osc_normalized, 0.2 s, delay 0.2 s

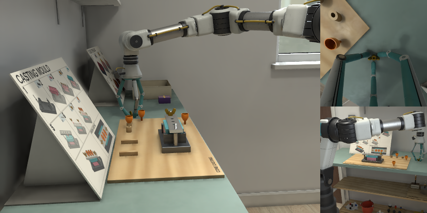R 677 -445 12, 0 0 -100, 42 -91 0, 27, tips 0 -20 200, 17 10 200, -17 10 199. Base. Camera 473 851 334, 7 -97 -22, -100 -7 -2

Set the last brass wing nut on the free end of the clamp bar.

[0.000, 0.000, 0.000, 0.000, 0.000, 0.000, 0.89, 0.000, 0.028, 0.000, -0.026, -0.016, 0.000, 0.021, -0.011, 0.000, 0.000, 0.000, 0.000]
